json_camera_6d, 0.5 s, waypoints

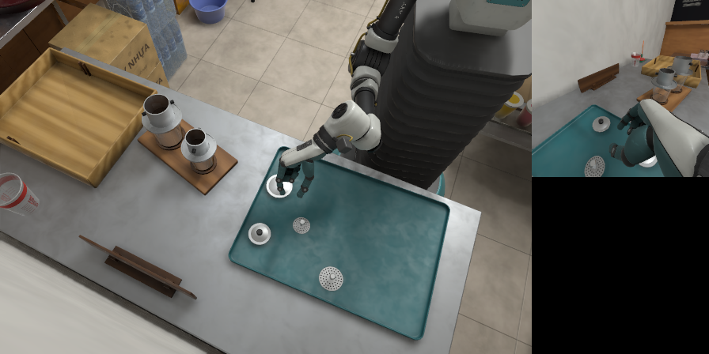R 63 36 918, -12 89 44, -99 -13 0, 15, tips 15 25 125, 15 68 126, 6 44 74, -10 40 66, -22 39 60. Base. Camera 943, 0 -45 -89
{"arm": {"position": [0.063, 0.036, 0.918], "rotation": [-0.061, 0.440, -0.896, -0.991, -0.131, 0.003], "gripper": 0.015, "thumb": [0.015, 0.025, 0.125], "index": [0.015, 0.068, 0.126], "middle": [0.006, 0.044, 0.074], "ring": [-0.010, 0.040, 0.066], "little": [-0.022, 0.039, 0.060]}, "base": [0.000, 0.000, 0.000]}

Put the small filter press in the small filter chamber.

{"arm": {"position": [0.093, 0.077, 0.942], "rotation": [0.017, 0.437, -0.899, -0.998, -0.043, -0.040], "gripper": 0.015, "thumb": [0.015, 0.025, 0.125], "index": [0.015, 0.068, 0.126], "middle": [0.006, 0.043, 0.074], "ring": [-0.010, 0.040, 0.066], "little": [-0.021, 0.039, 0.059]}, "base": [0.000, 0.000, 0.000]}
